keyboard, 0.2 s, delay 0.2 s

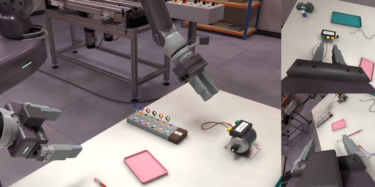R -162 356 512, 57 51 65, 54 36 -76, 94. L 203 401 777, 58 67 -46, -65 5 -76, 30. Camera 1397, 0 46 89, 100 0 0

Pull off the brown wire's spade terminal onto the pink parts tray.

L> d7 f13 s7
